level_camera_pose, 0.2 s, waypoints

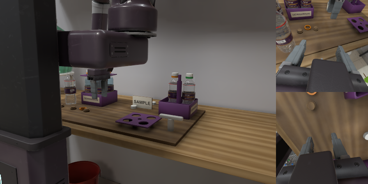R -175 215 986, 0 100 0, 62 0 78, 48. L -385 192 887, 75 42 51, 56 0 -83, 80. Base. Camera 315, 0 20 98, 100 0 0
R456554497500600500562500578048 L404548472575542551556500417080 B500500500

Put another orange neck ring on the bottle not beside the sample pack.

L403548472575542550556500417080 B490534499
